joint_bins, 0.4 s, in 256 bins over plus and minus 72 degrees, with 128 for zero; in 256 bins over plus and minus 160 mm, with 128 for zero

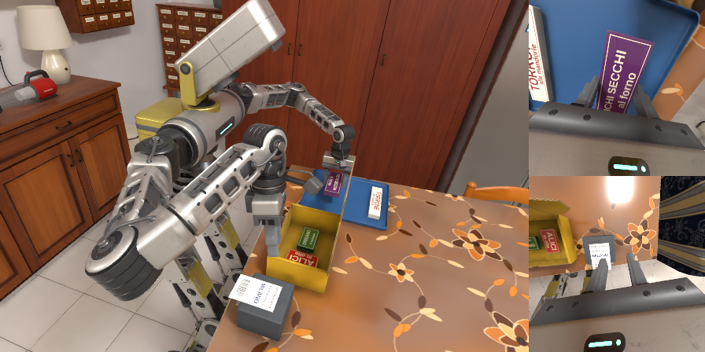R joints 87 67 -59 129 93 -114 49, 349 -286 296, 19 -14 -97, 16 -97 17, 34. L joints 69 68 -84 105 79 -79 -51, 408 335 70, 0 0 -100, -100 -2 0, 57. Torso joints 407. Base. Camera 463 -735 751, -25 80 -54, 94 33 4

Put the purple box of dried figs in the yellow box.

128 128 128 128 128 128 128 79 137 121 129 147 131 116 151 124 129 128 128 128
